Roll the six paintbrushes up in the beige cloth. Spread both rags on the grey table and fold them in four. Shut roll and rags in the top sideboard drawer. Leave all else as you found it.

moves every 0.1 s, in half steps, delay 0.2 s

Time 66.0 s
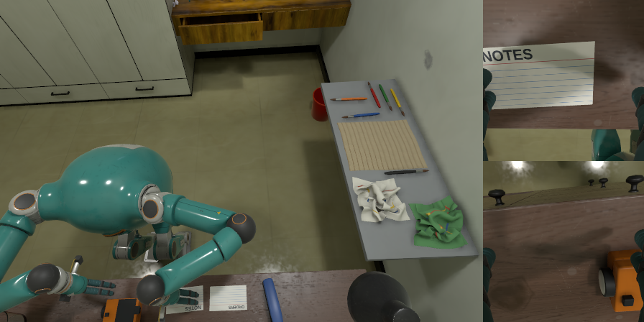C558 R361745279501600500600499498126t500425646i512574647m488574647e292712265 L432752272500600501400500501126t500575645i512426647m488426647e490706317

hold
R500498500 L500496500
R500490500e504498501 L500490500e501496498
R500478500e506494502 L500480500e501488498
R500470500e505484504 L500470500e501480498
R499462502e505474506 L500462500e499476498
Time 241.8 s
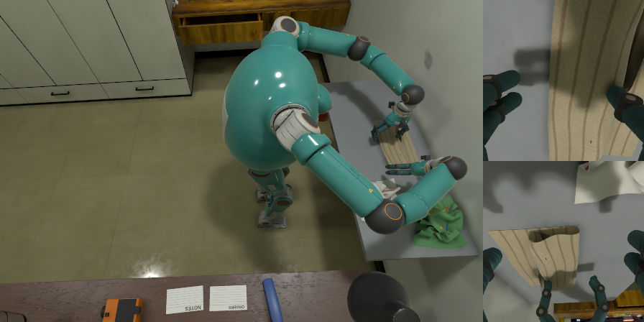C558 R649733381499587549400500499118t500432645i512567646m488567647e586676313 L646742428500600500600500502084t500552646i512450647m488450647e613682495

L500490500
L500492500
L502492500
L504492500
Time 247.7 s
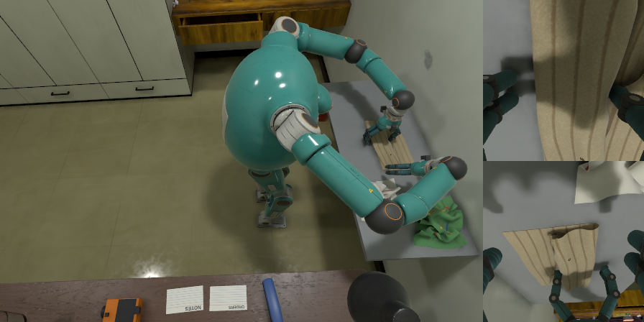C558 R649733381499587549400500499118t500432645i512567646m488567647e586676313 L639748427500600500600500502087t500553645i512449647m488449646e611687497

hold
hold
hold
R504500506t500504500i500495500m500496500
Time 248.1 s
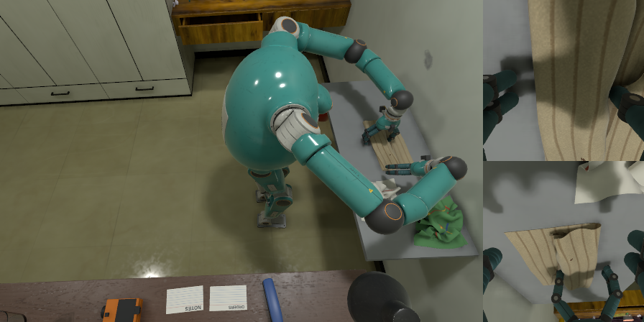C558 R649733381499587549400500499118t500432645i512567646m488567647e586676313 L638748427500600500600500502087t500553645i512449647m488449646e611687498

R508502512t500512500i500488500m500488500
R510502514498500500500i500488500m500488500
R510500514t500509500i500488500m500488500
R512500514498500500500t500505500i500488500m500488500
R512502514t500505500i500488500m500488500
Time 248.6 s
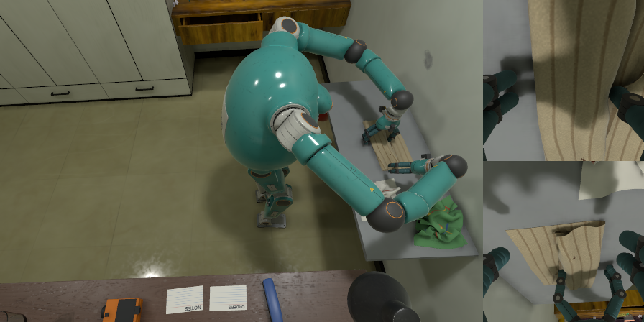C558 R651733383499587549400500499099t500441645i512557647m488557647e588676315 L638748428499600500600501502087t500553645i512449647m488449646e611687498

R512502516498500500500t500506500i500488500m500488500
R512502516496500500500t500507500i500488500m500488500
R512500516t500509500i500488500m500488500
R512500516498500500500t500509500i500488500m500488500
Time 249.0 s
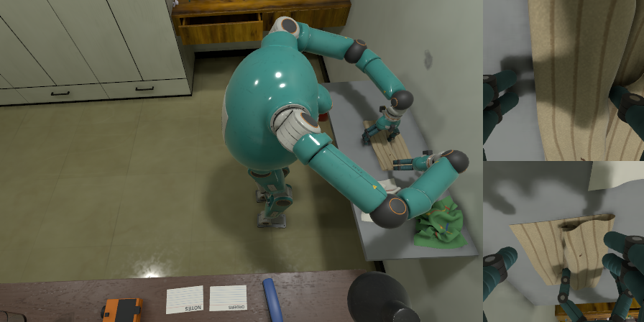C558 R653734387499588548400500499078t500448646i512543646m488544647e591677318 L638748427499600500600501502087t500553645i512449647m488449646e611687498

R512502516t500509500i500488500m500488500
R514502518498500500500t500510500i500488500m500488500
R514502518t500512500i500488500m500488500
R514502518498500500500t500512500i500488500m500488500
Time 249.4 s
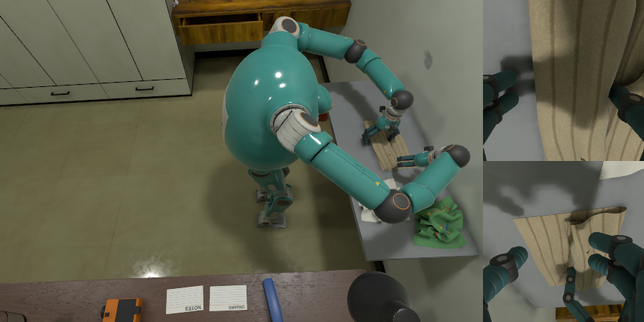C558 R656734390499589546400500499054t500458646i512529647m488530647e594677321 L638748427499600500600501502087t500553645i512449647m488449646e611687498

R512502518496500500500t500512500i500488500m500488500
R512502520t500512500i500495500m500494500
R510502520498500500500t500513500i500495500m500495500
R510504518496500500500t500512500
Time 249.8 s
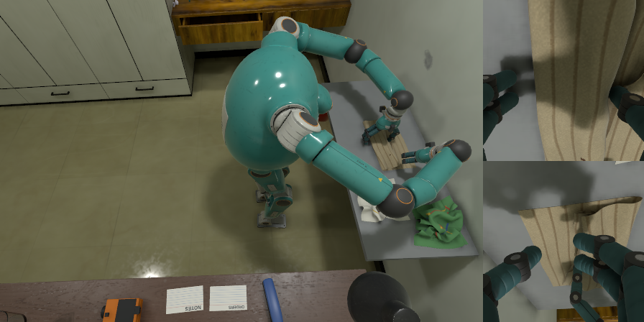C558 R659734394499590544400500498026t500472646i512515647m488516647e598678326 L638748427499600500600501502087t500553645i512449647m488449646e611687498

R510504520t500504498i500494498m500494498
R510506522496500500500t500503500i500499500m500499500
R508506520t500505498i500496498m500496498
R506504520498500498500t500512496i500493497m500493497
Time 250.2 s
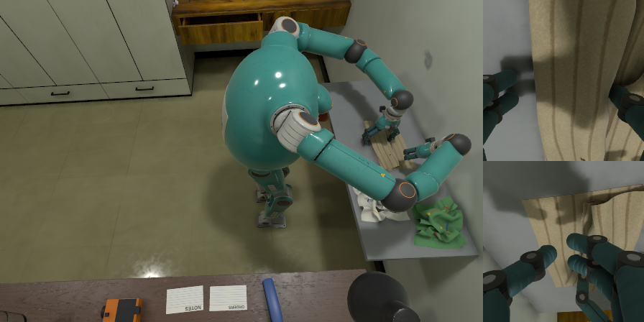C558 R661735398499590543400500498007t500485645i512510646m488510647e601678330 L638748427499600500600501502087t500553645i512449647m488449646e611687498

R506506520498500498500t500501500i500499500m500500499
R506506522496500500500t500503498i500498499m500498499
R506508520t500496502i500505502m500505502
R504508520496500500500t500497502
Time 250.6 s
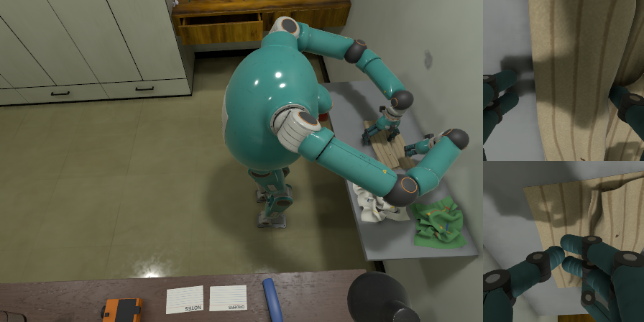C558 R662736403499591541400500498000t500493643i512505644m488505644e603678334 L638748427499600500600501502087t500553645i512449647m488449646e611687498

R504508518m500504502 Lt500500501
R502508518498500500500i500502501
R502512518496500500500
R502510518
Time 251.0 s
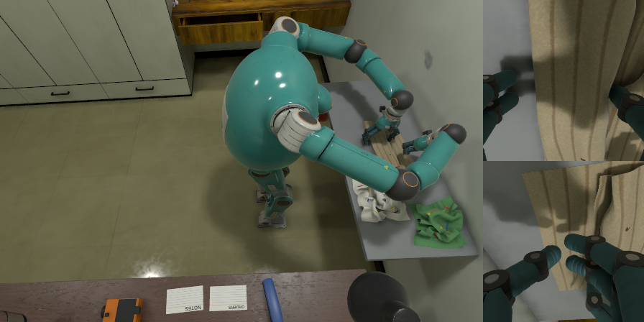C558 R663738407499592538400500498003t500489645i512509646m488510646e606679338 L638748427499600500600501502087t500553646i512449647m488449646e611687498

R500510516498500500500 Lt500499500
R502510514498500500500 Lt500499499
R502510516498500500500
R502508516498500500500
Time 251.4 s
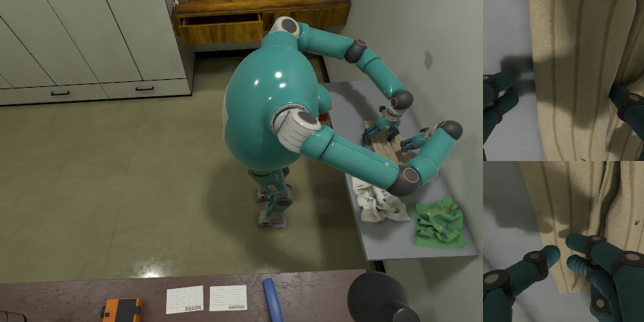C558 R664740411499593536400500498004t500488645i512510647m488510647e607680341 L638748428499600500600501502087t500553646i512449647m488449646e611687498

R500510510
R500514508498500500500
R500516504
R500514502
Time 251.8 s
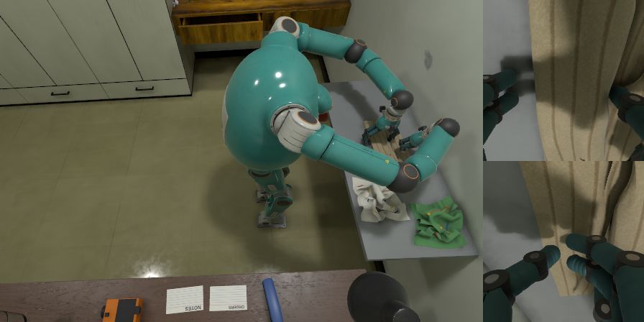C558 R664742414499594535400500498004t500488645i512510647m488510647e608681344 L638748428499600500600501502087t500553645i512449647m488449646e611687498

R500510500
hold
hold
hold
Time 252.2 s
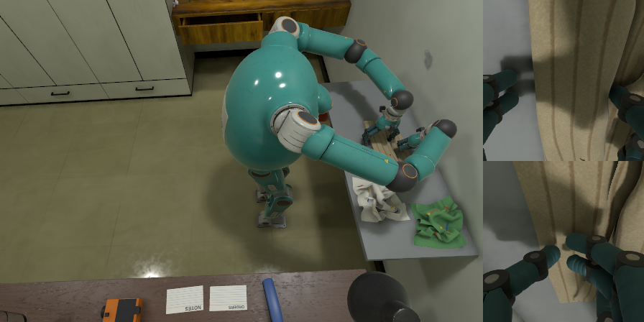C558 R664745415499594534400500498004t500488645i512510647m488510647e609682346 L638748427499600500600501502087t500553645i512449647m488449646e611687498

hold
R500502502
R500504500
R500506500
hold
R500504500
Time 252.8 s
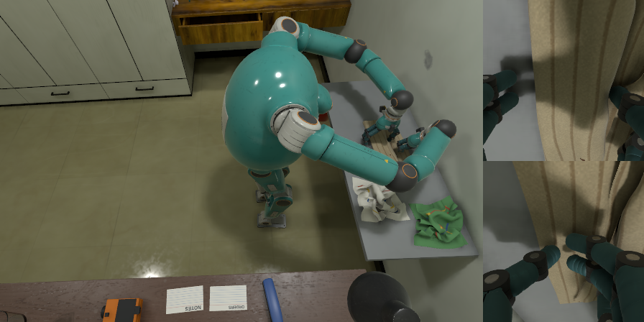C558 R664746415499594534400500498004t500488645i512510647m488510647e609682346 L638748427499600500600501502087t500553645i512449647m488449646e611687498

R500506500
R500506500
R500500500 Lt500500501
hold
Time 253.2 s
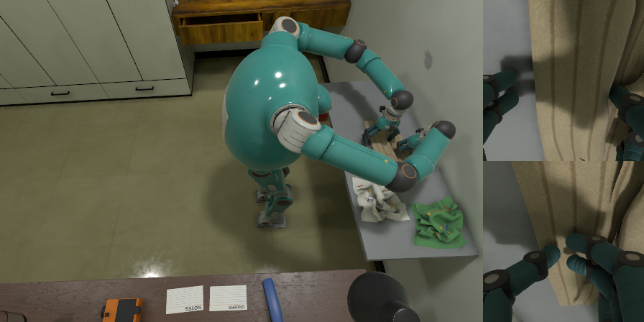C558 R664747415499594534400500498004t500488645i512510646m488510647e608683346 L638748427499600500600501502087t500553645i512449647m488449646e611687498

Ri500501500
hold
Lt500500499
hold
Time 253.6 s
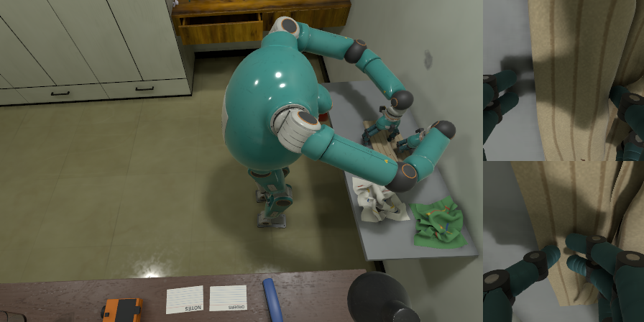C558 R664747415499594534400500498004t500488645i512510646m488510647e608683346 L638748427499600500600501502087t500553646i512449647m488449646e611687498

Lt500499499
hold
R500502500
R500504502
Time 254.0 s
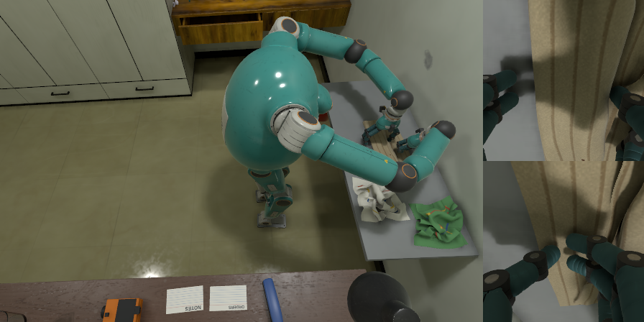C558 R664747415499594534400500498005t500488645i512511646m488510647e608683346 L638748427499600500600501502087t500553645i512449647m488449646e611687498

hold
R500504502
hold
R500506502i500501501
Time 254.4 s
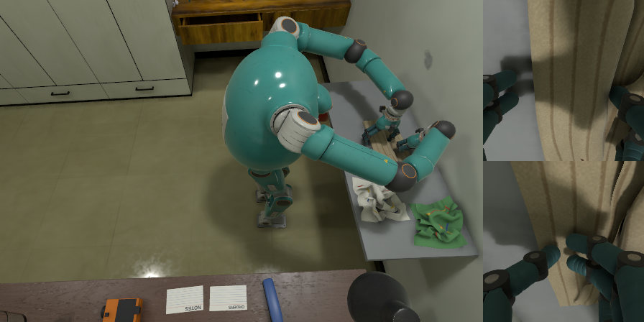C558 R664747415499594534400500498005t500488645i512510646m488510647e608683346 L638748427499600500600501502087t500552645i512449647m488449646e611687498

hold
Ri500501502
hold
hold
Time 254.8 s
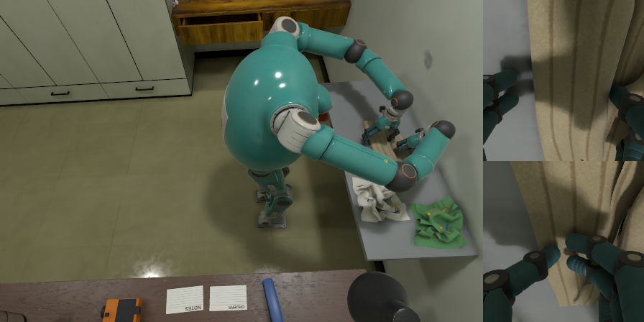C558 R664747415499594534400500498004t500488645i512510646m488510647e609683346 L638748427499600500600501502087t500552645i512449647m488449646e611687498

Ri500502502 L500500500t500500501
R500504500 L498500500
L496500500t500500501
L494500500
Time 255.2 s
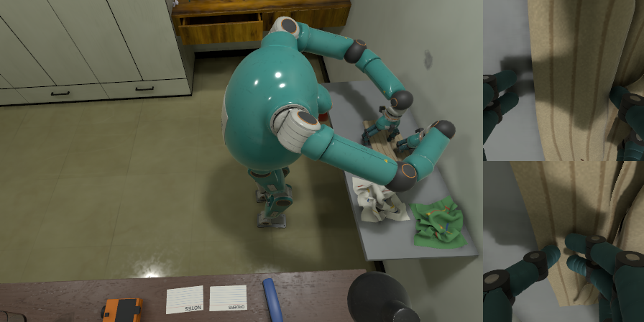C558 R664747415499594534400500498004t500488645i512509646m488510647e609683346 L638748427499600500600501502087t500553645i512449647m488449646e611687498

Ri500503501 L492500500
L492500502t500499500
L492500502
Ri500504501 L492500500
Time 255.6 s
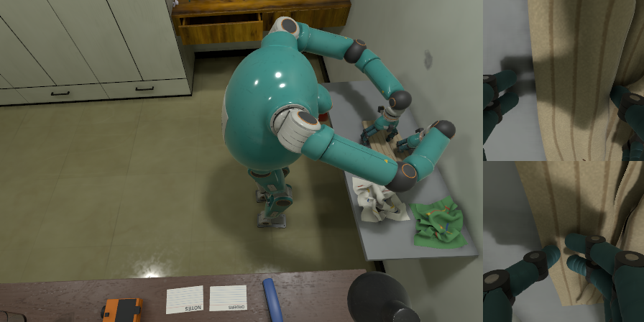C558 R664747415499594534400500498004t500488645i512510647m488510647e609683346 L636748427500600500600500502088t500554646i512449647m488449646e611687498

R500504500i500504502 L492500500
L490502500t500499499
L490502500
L492500500
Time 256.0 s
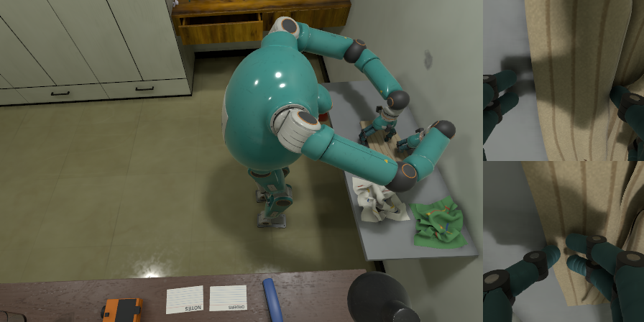C558 R664747415499594534400500498005t500488645i512510646m488510647e609683346 L635748427500600500600500502088t500553646i512449647m488449646e611687499

L492500500t500499500
L490502500
L490502500
L490500500
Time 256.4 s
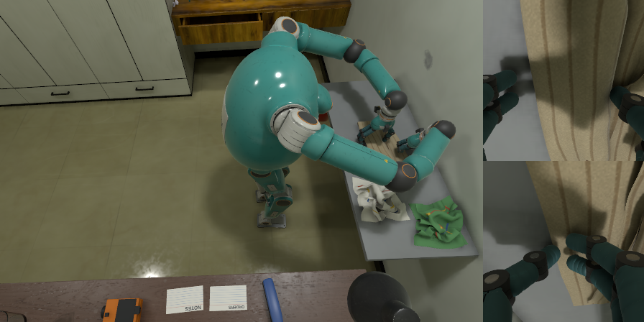C558 R664747415499594534400500498005t500488645i512510647m488510647e609683346 L633748427500600500600500502087t500553645i512449647m488449646e611688499

L492500500
L492500500t500498501
L492500500
L492502500
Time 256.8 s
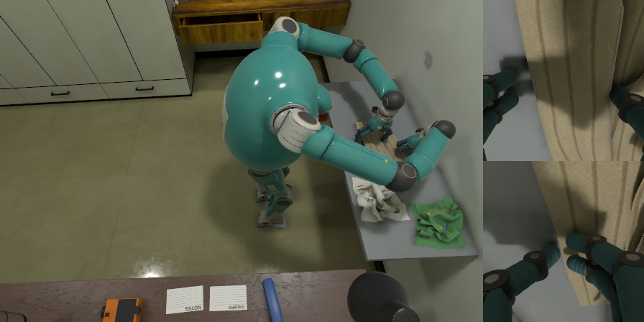C558 R664747415499594534400500498005t500488645i512510647m488510647e609683346 L631748427500600500600500502087t500553645i512449647m488449646e611688500

Ri500504501 L492502500t500499500
L494500500
L494500500502500498500
hold
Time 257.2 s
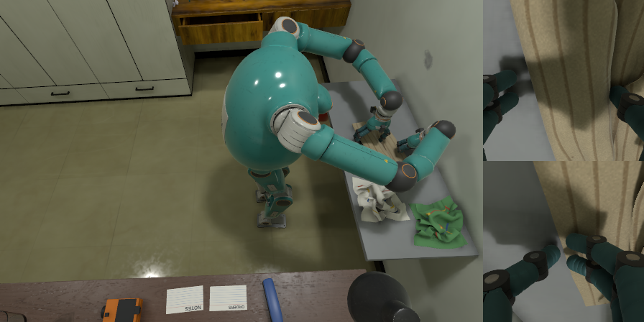C558 R664747415499594534400500498005t500488645i512510647m488510647e609683346 L629748427500600500600500502086t500552646i512449647m488449646e611689500

R498506500i500504502 L500500498500500500500
hold
L500500500
Lt500501500
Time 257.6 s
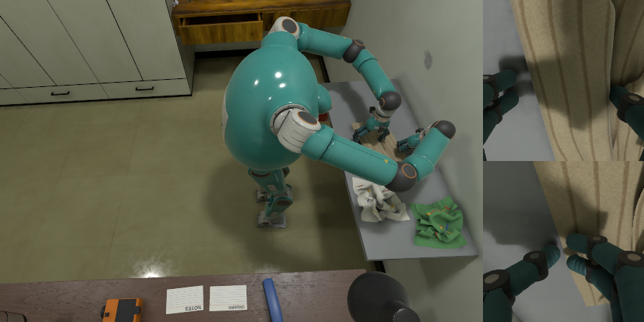C558 R664747415499594534400500498005t500488645i512511646m488510647e609683346 L628748427500600500600500502086t500552646i512449647m488449646e611688500

hold
hold
hold
hold
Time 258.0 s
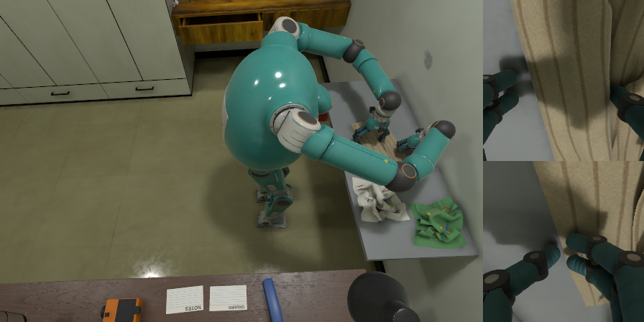C558 R664747415499594534400500498005t500488645i512510646m488510647e609683346 L628748427500600500600500502087t500553646i512449647m488449646e611688500

R500494498t500492500i500513502m500508500
R500486496t500484500i500524501m500517500
R500480494t500477500i500529499m500524500
R498480490t500474500i500524498m500527500
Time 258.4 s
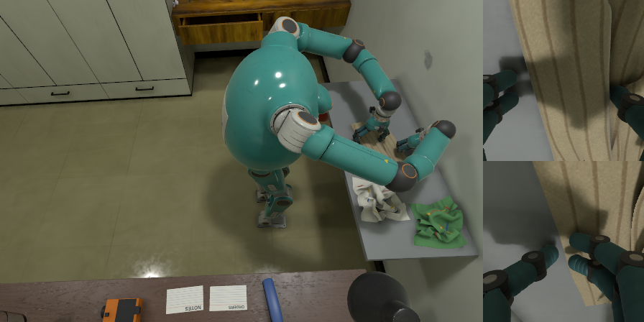C558 R664746415499594534400500498014t500484645i512517648m488514647e609682346 L628748427500600500600500502087t500553646i512449647m488449646e611689500

R496482486502500500500t500473500i500522499m500528500
R494486484504500500500t500474500i500522500m500528500
R492488482504500500500t500475500i500523500m500524500
R492486480504500500500m500517499
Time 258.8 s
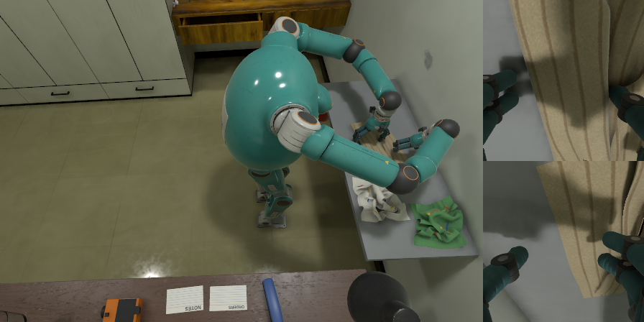C558 R663742412499594535400500498076t500453646i512547647m488546647e608680343 L628748427500600500600500502087t500553646i512449647m488449646e611688500

R492486478504500500500t500490499
R492488476504500500500
R490490476504500500500
R490490474506500500500i500501500m500501500
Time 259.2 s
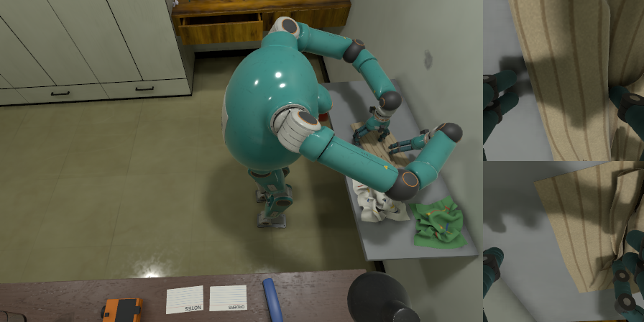C558 R662739408500593538400500498116t500433646i512566647m488566647e605679338 L628748427500600500600500502087t500553646i512449647m488449646e611688500

R488490472506500502500
R488492472506500502500
R486494472506500500500
R486494472506500500500
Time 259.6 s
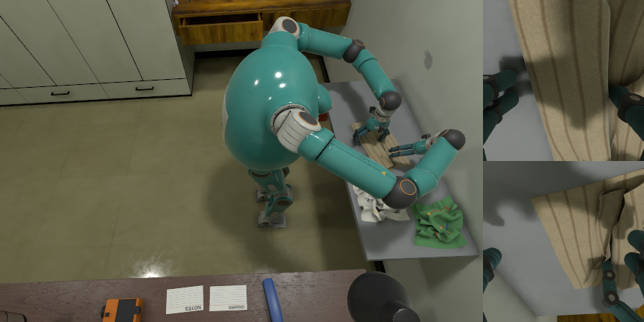C558 R659736402499591542400500499119t500431645i512567647m488567647e602679332 L628748427500600500600500502087t500553646i512449647m488449646e611688500

R484492474506500500500
R484494472504500500500
R482496472504500500500
R482498474504500500500
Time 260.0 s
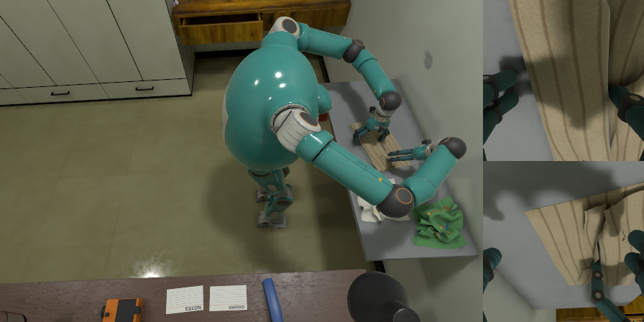C558 R656735396500589545400500499119t500431645i512568647m488567647e597678325 L628748427500600500600500502087t500553646i512449647m488449646e611688500

R480498476504500502500
R482498476504500502500
R480500478504500500500
R480500478
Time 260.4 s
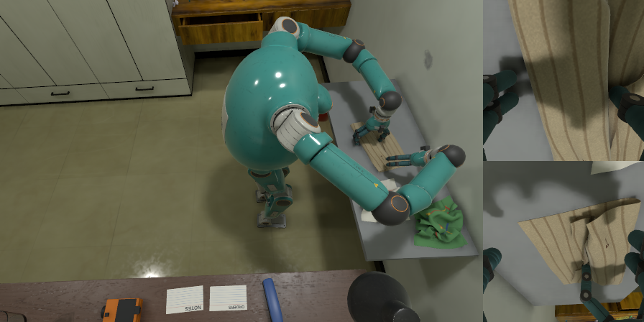C558 R652734390499588548400500499119t500431645i512568647m488567647e592678320 L628748427500600500600500502087t500553646i512449647m488449646e611688500

R480500478504500500500
R480500480
R480500480
R480500482502500500500
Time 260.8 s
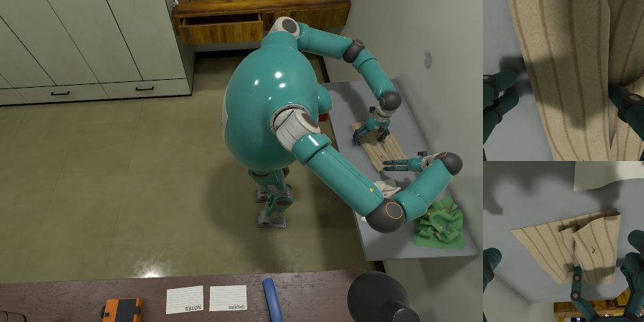C558 R648734385500586550400500499119t500431645i512568647m488567647e587677315 L628748427500600500600500502087t500553646i512449647m488449646e611688500

R480500482504498500500
R482500482
R484500484502500500500
R486500484
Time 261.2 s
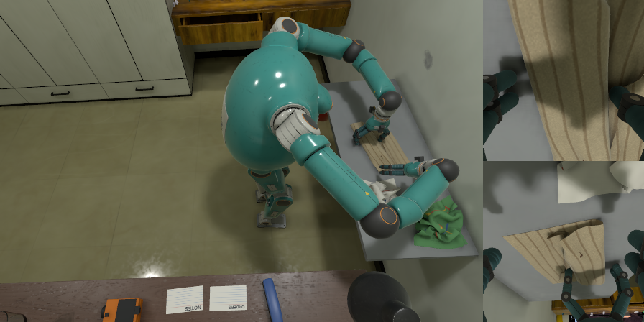C558 R644734381499585552400500498119t500431645i512568647m488567647e582676311 L628748427500600500600500502087t500553646i512449647m488449646e611688500

R492500490502500502500
hold
R500502500500500500500
hold
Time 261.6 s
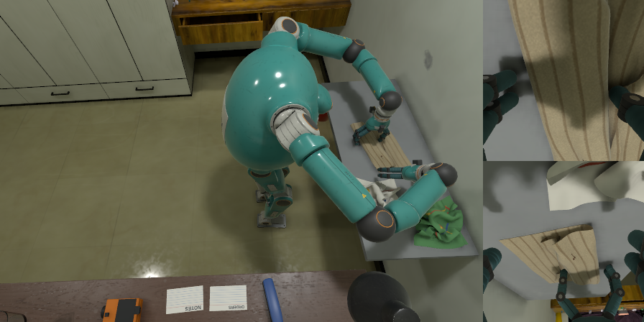C558 R641734379499585553400500498119t500431645i512568647m488567647e579675308 L628748427500600500600500502087t500553646i512449647m488449646e611688500

hold
L500502498500496500500
L500502496500492500500
L500502494500490500500
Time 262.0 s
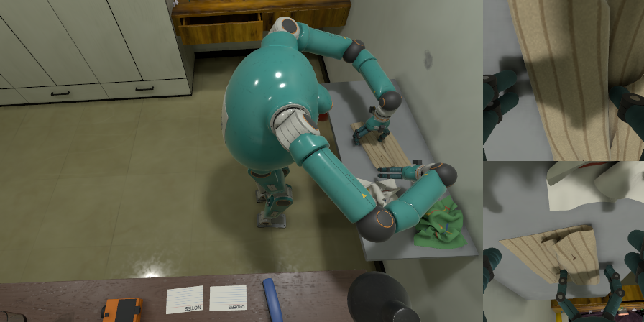C558 R641734379499585553400500498119t500431645i512568647m488567647e579675308 L628748427500600500600500502087t500553646i512449647m488449646e611688500

L502502494500488498500
L502502494500486498500
L500502494500486500500
L500502494500486500500
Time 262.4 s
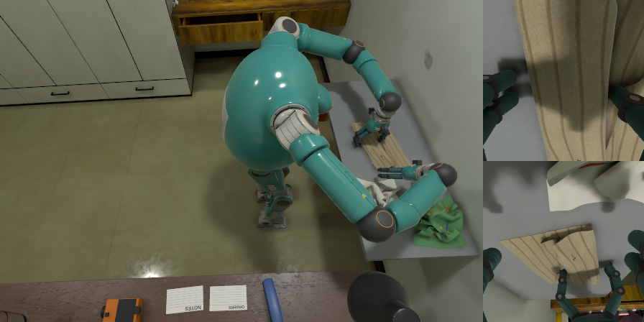C558 R641734379499585553400500498119t500431645i512568647m488567647e579675308 L629749426501600500599499510087t500553646i512449647m488449646e610689499

L500502496500488498500
L500500496500490498500
L500500496500490500500
L500500496
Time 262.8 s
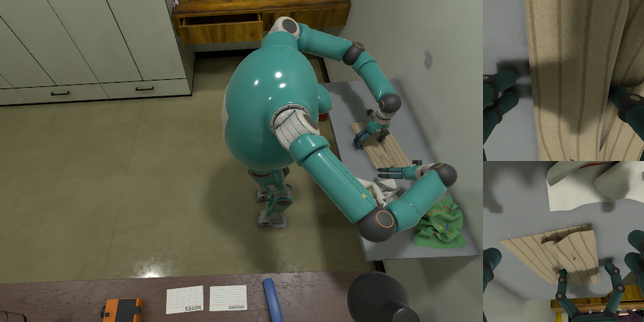C558 R641734379499585553400500498119t500431645i512568647m488567647e579675308 L629749425502600500598498520087t500553646i512449647m488449646e610690498

L500502498500498500500
hold
hold
hold
Lt500495500i500504500m500505500
